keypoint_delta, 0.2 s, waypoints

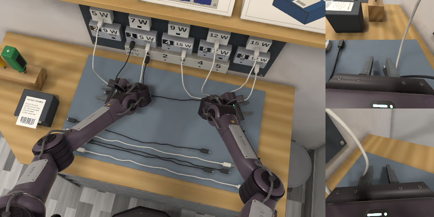R 329 1161 445, 79 57 22, 26 0 -97, 34. L -231 1161 508, -77 57 29, 36 0 93, 34. Base. Camera 1202, 0 93 36, 100 0 0

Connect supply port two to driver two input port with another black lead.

R500502523499499502499500502 L508502509500501501499501501 B500500500
